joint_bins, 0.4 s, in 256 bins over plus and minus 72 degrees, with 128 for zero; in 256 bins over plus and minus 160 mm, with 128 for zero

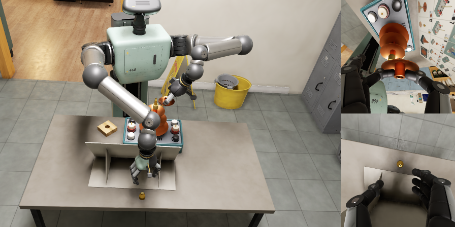R joints 109 13 -128 70 -64 29 -118, 641 -144 151, -1 0 -100, -8 -100 0, 64, tips 0 -42 145, 23 39 147, 0 39 147, -23 39 147. L joints 115 40 -92 121 -68 44 -39, 361 50 327, -33 -36 -87, 73 -69 1, 18, tips 0 22 129, 23 -78 144, 0 -14 131, -23 -89 140. Torso joints 686. Base. Camera 1428 -445 1245, -68 34 -65, 37 93 9

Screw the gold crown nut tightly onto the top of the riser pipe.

113 127 130 119 131 119 123 132 128 128 128 128 128 128 128 128 128 128 128 128 124 124 139 142 133 126 142 7 128 128 128 128 128 128 128 128 128 128 128 128 128 128 128 128
